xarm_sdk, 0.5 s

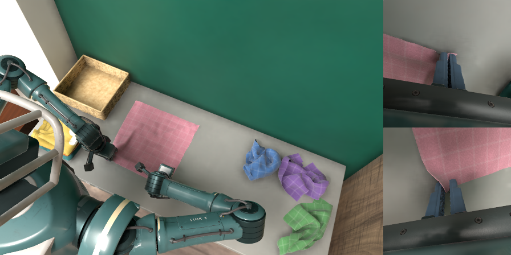R 327 -207 805, 40 6 -92, 92 1 40, 10. L 319 30 802, 10 -9 -99, 0 100 -9, 2. Base. Camera -14 -397 1911, 46 15 -88, 39 -92 5
right.set_servo_cartesian([326.8, -207.1, 805.4, 156.6, -2.7, 91.8])
right.set_gripper_position(80)
left.set_servo_cartesian([318.7, 30.0, 801.9, -174.6, 5.5, -179.3])
left.set_gripper_position(16)
base.move(0.0, 0.0, 0.0)

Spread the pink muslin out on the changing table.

right.set_servo_cartesian([319.6, -207.2, 804.8, 160.0, -2.8, 91.7])
right.set_gripper_position(116)
left.set_servo_cartesian([317.2, 32.1, 793.6, -178.5, 2.0, -179.7])
left.set_gripper_position(118)
base.move(0.0, -0.1, 0.0)
